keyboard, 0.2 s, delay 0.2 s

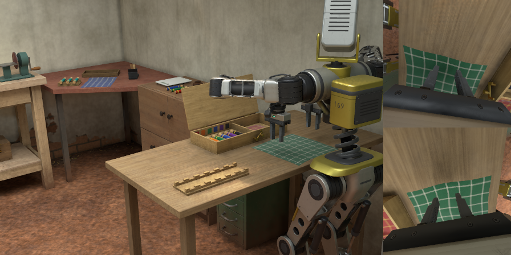R 543 752 2182, 0 100 0, 62 0 -78, 40. L 349 751 2028, 0 100 0, -62 0 78, 40. Base. Camera 833, -1 32 95, 100 4 0

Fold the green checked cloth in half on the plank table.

R> f14 s1 L> f15
